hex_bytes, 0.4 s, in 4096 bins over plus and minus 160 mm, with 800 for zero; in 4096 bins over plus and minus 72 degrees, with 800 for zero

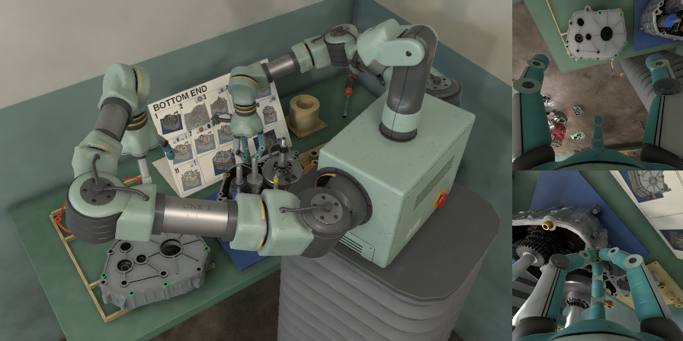R -18 1156 1229, 5 99 -16, 70 8 71, 8, tips 0 -11 146, 10 5 147, -12 7 147. L -242 894 891, 0 100 0, 65 0 76, 142, tips 0 82 147, 71 -41 147, -71 -41 147. Base. Camera 1295, 0 70 71, 100 0 0

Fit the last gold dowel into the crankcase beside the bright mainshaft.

7CD7F87677968B1802E2B8007C580382E8208027E98107F4800800800800800800000800800800800800800800800800800800800
